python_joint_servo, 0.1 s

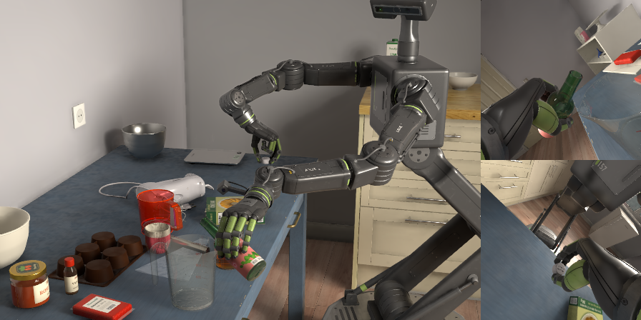R joints 90 6 -101 56 127 -103 -124, 455 -25 120, -1 0 -100, -100 8 1, 19, tips 15 28 124, 25 61 125, 6 62 125, -10 43 56, -22 42 51. L joints 55 54 -42 46 -5 -51 74, 584 747 148, 22 54 -81, -37 -72 -58, 32, tips 19 -18 124, 24 -62 125, 4 -68 125, -12 -72 121, -28 -67 109. Torso joints 333. Camera 588 2037 753, -2 -96 -29, -100 3 -1
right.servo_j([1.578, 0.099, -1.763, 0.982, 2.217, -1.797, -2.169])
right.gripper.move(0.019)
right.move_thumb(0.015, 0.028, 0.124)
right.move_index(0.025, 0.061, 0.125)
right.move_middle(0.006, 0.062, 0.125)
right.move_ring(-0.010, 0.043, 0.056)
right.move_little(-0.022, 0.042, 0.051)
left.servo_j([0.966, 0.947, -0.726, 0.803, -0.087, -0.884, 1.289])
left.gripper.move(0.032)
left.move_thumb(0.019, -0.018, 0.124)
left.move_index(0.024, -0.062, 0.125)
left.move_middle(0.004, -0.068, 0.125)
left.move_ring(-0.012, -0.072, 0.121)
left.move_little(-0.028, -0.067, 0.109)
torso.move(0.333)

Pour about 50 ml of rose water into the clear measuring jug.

right.servo_j([1.578, 0.100, -1.763, 0.984, 2.217, -1.796, -2.169])
right.gripper.move(0.004)
right.move_thumb(0.017, 0.049, 0.117)
right.move_index(0.023, 0.051, 0.122)
right.move_middle(0.006, 0.052, 0.121)
right.move_ring(-0.010, 0.042, 0.056)
left.servo_j([0.967, 0.950, -0.726, 0.810, -0.084, -0.890, 1.282])
left.gripper.move(0.017)
left.move_thumb(0.020, -0.063, 0.107)
left.move_index(0.020, -0.039, 0.116)
left.move_middle(0.004, -0.055, 0.121)
left.move_ring(-0.012, -0.067, 0.120)
left.move_little(-0.027, -0.065, 0.108)
